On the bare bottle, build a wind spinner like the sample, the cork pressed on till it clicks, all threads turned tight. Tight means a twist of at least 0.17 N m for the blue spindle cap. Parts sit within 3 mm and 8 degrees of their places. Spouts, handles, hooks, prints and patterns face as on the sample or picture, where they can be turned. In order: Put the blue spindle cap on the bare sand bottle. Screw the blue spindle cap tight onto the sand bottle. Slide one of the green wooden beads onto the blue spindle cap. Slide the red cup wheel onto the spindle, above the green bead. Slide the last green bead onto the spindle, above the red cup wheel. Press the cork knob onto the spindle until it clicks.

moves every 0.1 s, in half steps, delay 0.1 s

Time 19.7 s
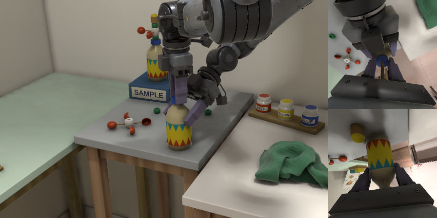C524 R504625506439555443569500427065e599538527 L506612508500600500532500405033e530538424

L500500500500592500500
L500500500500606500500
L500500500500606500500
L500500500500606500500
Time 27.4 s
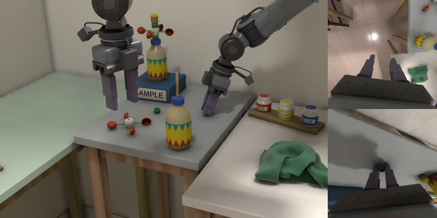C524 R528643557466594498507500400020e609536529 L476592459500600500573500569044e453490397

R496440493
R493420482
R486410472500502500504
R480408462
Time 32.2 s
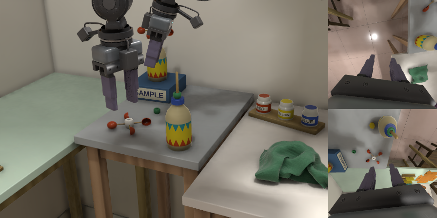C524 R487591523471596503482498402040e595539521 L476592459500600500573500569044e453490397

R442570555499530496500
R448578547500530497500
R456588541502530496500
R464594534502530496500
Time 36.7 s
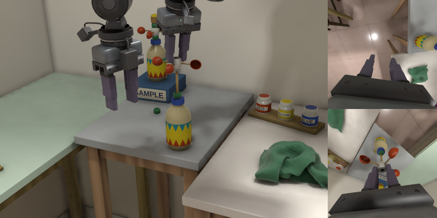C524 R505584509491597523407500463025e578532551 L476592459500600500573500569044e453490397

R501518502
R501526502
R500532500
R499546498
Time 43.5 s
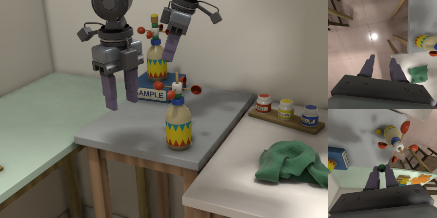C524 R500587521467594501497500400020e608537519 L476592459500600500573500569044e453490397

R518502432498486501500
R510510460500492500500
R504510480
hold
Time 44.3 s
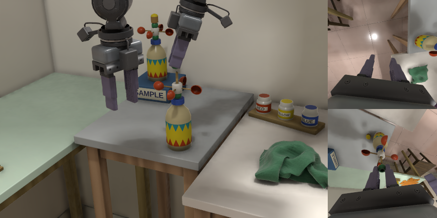C524 R504587508466594498506500400020e611535529 L476592459500600500573500569044e453490397

R503518497
R502520499
R500528500
R500534500
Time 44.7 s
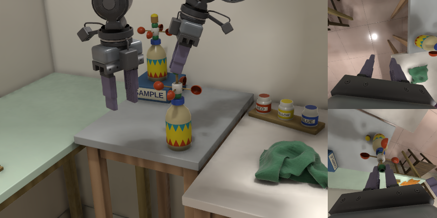C524 R504592508466594498506500400020e610535531 L476592459500600500573500569044e453490397

R500530500
R502522499498500501514
R500514500
R500508500
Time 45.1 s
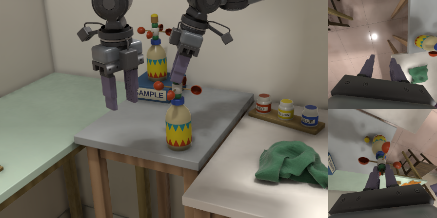C524 R505598508466594498506500400020e610535532 L476592459500600500573500569044e453490397

hold
hold
R500500500
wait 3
R500484500
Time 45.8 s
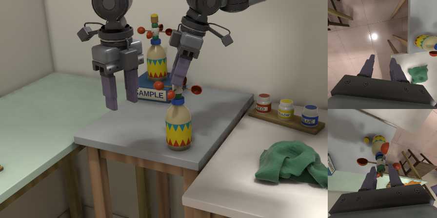C524 R504598507466594498506500400034e610535532 L476592459500600500573500569044e453490397

R500468500
R503454503503498500500
R504450510503494500500
R510464536506484500500
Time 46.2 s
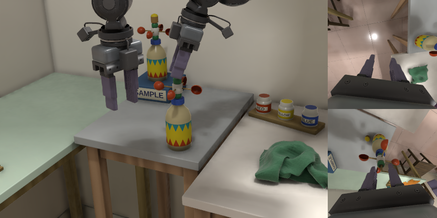C524 R505592508466594498507500400034e611534532 L476592459500600500573500569044e453490397

R520484560508472501505
R527508580508466501500
R530528583508464501500e499502435
R530546577506464500500e486504483
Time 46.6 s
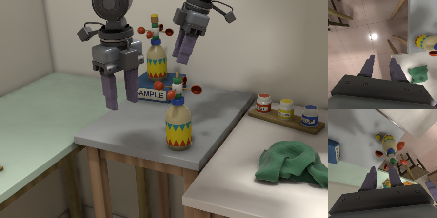C524 R508588520466594497525506403034e616534517 L476592459500600500573500569044e453490397

R526558573501464502500
R520570554497462503500
R515578535495462504500
R507582518492464507500
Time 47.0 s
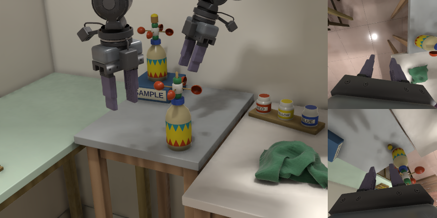C524 R514601535466593488551507415039e612535520 L476592459500600500573500569044e453490397

R500582500488466508500
R496574483485468507500
R492566472482468507500
R489560462481470509500
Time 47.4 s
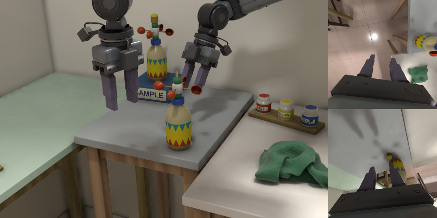C524 R514618535467590471572504431039e606536531 L476592459500600500573500569044e453490397

R485550458479472510500
R486542454478474511500
R486532459478478511500
R492522470484484509500
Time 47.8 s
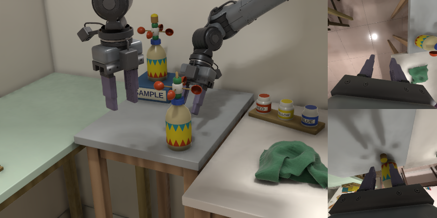C524 R511630526469581450585501448039e593537537 L476592459500600500573500569044e453490397

R494512481490490506500
R499506490
hold
hold
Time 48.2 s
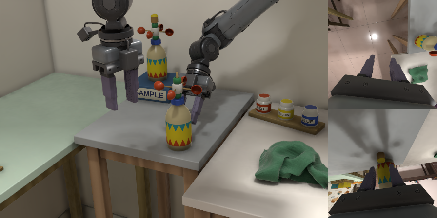C524 R510633522470574440589501455039e584537539 L476592459500600500573500569044e453490397

hold
hold
R500514500
R501528502
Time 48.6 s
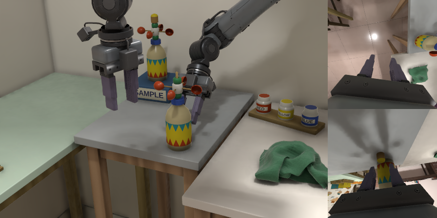C524 R510634522470574440589500455039e585537539 L476592459500600500573500569044e453490397

R500532500
R500530500500500500461
R500520500
R501510502
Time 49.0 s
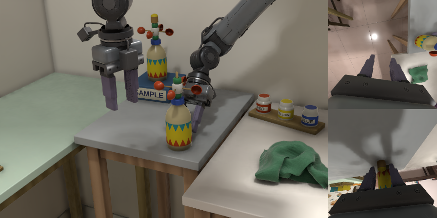C524 R510640521470574440589500455039e578536540 L476592459500600500573500569044e453490397

R501504502
hold
hold
R500486500
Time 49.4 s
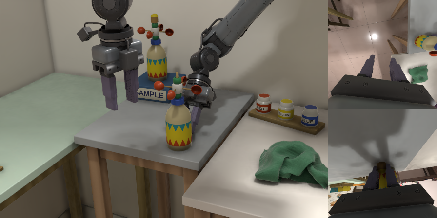C524 R510641522470574440589500455023e577536541 L476592459500600500573500569044e453490397

R501466502
R505442512502506499500e562506483
R508422522502514499500e577504479
R512408526502516499500e581500483
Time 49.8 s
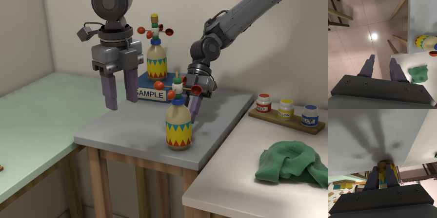C524 R511631523468575442588500452023e585537539 L476592459500600500573500569044e453490397

R513398531500518500500e575496485
R512394532500520500500e571488499
R509394526500520500500e570476526
R506392522500520500500e570466548
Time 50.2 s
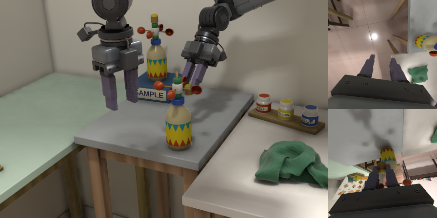C524 R513609530461576448580500440023e603536536 L476592459500600500573500569044e453490397

R504390510498520501500e559466541
R496392493498520501500e549472529
R488400471498518501500e537478518
R477428443497518503500
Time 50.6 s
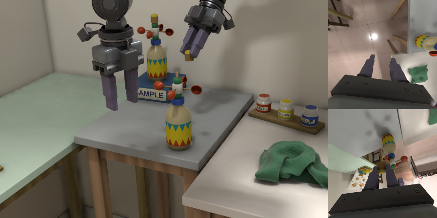C524 R514585531454577455570501429023e616529544 L476592459500600500573500569044e453490397

R467462420497518503500
R464504412496518501500
R466530421497518503500
R477534443498514501500
